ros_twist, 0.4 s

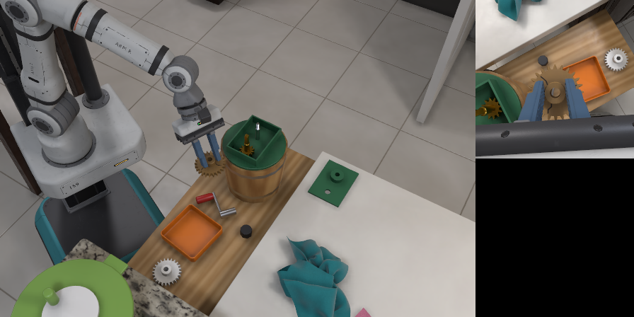R 505 254 268, 47 -1 -88, -1 -100 1, 26. Camera 1208 -97 1306, -51 31 -80, 54 84 -2

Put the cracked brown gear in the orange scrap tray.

twist: {linear: {x: 0.036, y: -0.153, z: -0.227}, angular: {x: 0.00, y: -0.01, z: -0.39}}
gripper: {position: 0.000}
